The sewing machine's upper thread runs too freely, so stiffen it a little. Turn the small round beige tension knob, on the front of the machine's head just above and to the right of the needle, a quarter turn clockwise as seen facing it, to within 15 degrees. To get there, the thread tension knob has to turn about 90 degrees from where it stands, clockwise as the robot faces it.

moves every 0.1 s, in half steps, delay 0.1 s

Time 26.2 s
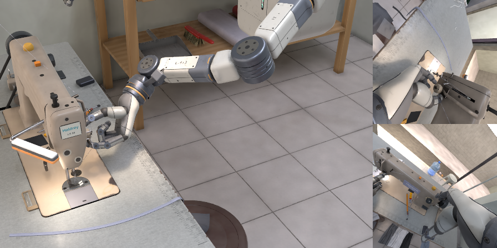C535 R440622565500600500410500456096t515488623i521606624m504606625r487607622l472604602e467603638 L444676491411499455476416549015t515474625i515431626m506456574r490460566l479461559e537636504

Lt500494500i500505500
Lt500494500i500505500
Lt501498499i500501499
Lt502483494i502515495m500500498r500500499l500500499
Lt504470487i505528488m500500497r500500497l501500497
Lt504467486i505530487m500500497
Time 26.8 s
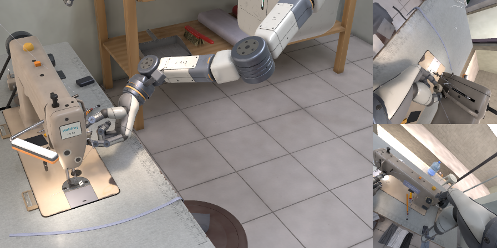C535 R440622565500600500410500456096t515488623i521606624m504606625r487607622l472604602e467603638 L444675491411499455476416549009t515470624i515436625m506456573r490460565l479461559e537636504

L501502498497500496500t503476491i504522492m500500497r500500497l501499497
L503500499493500496500t503476491i504523491m500500497r500500497l501500497
L501500498488500493500t503472489i504526490m500500497l500500498
L501502498484500491500t504468486i506529487m500500497r500500497l500500498
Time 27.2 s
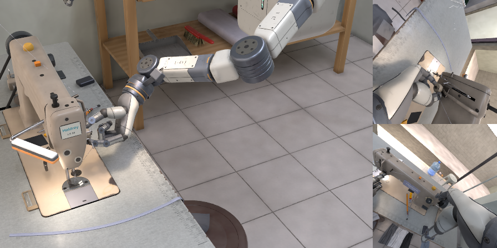C535 R440622565500600500410500456096t515488623i521606624m504606625r487607622l472604602e467603638 L443676492410500456475418552008t515469624i515436625m506456570r490460561l479461555e536636504

L502500497482500492500t504466484i503533484m500500497l500500498
L503496495480498491500t506465483i498533482m500500497r500499497l500499498
L502500501479500488500i505533483m500500497l500499498
L502500501476500486500t509465483m500500497
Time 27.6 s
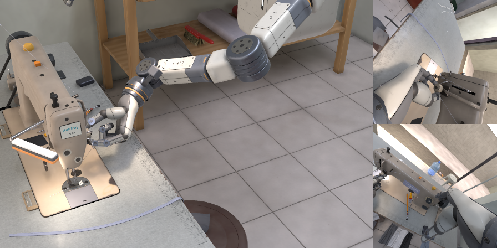C535 R440622565500600500410500456096t515488623i521606624m504606625r487607622l472604602e467603638 L443676492410500456469428562006t512468624i516437625m506456566r491459558l479460553e533637507

L503500499473500487500m500499498r499499499l500499499
L503500499473500487500
L504500497471498486500
L504498497468498484500t504465483m500500499r500499499l500499499
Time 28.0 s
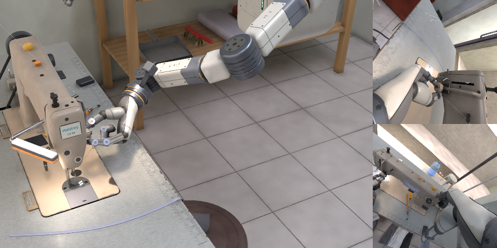C535 R440622565500600500410500456096t515488623i521606624m504606625r487607622l472604602e467603638 L443676492410500456462448577007t518468624i515437625m507455563r490458557l478459551e530638511

L504496497466500483500
L504496497466500483500t501465483r500499499
L504496497466498483500
L504494497466498483500t498466483
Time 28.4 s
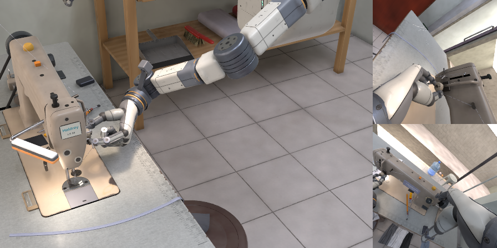C535 R440622565500600500410500456096t515488623i521606624m504606625r487607622l472604602e467603638 L443677492410500456458470586007t521468624i515437625m507455562r490458556l478458551e527639515

L504494497466500483500
L504494497465500485500t497466484
L503494499468500487500
L503492499475500488500
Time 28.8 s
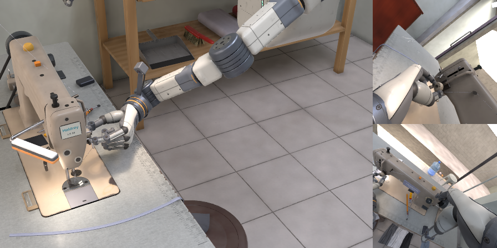C535 R440622565500600500410500456096t515488623i521606624m504606625r487607622l472604602e467603638 L443677491410500456456500590007t520468624i515437625m507455562r490457556l478458550e525642519

L503492499480500491500
L502494501485500494500t498468486i506533484
L502494501490498497500t498484494i503517494
Lt500501500i500499500
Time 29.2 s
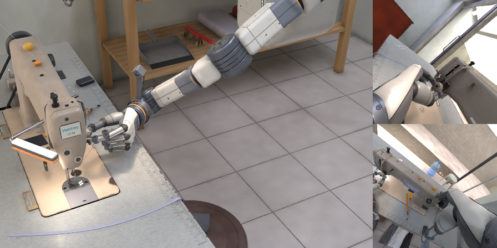C535 R440622565500600500410500456096t515488623i521606624m504606625r487607622l472604602e467603638 L444677491410501455456511589007t520468624i515437625m507455562r490457556l478458550e525643521

L502494501497500501500t500502500i500498500
Lt500504500i500496500
Lt499508500i500494500m500501503r500501502l500501502
Lt497508500i500493500m500501506r500501504l500501503
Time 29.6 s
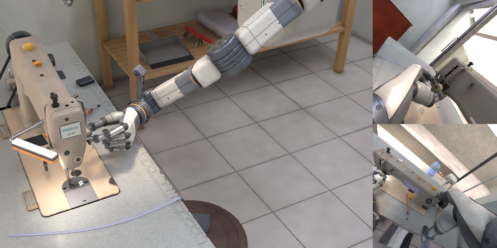C535 R440622565500600500410499456096t515488623i521606624m504606625r487607622l472604602e467603638 L444676491411500455456512589014t519473624i515432625m507456563r490458556l478458551e525642521

Lt497504500i500497500r500503505l501502506
Lt497501500m500500506r500501506l500501503
L500500500t498499500m500500506
Lr500499503l500500502
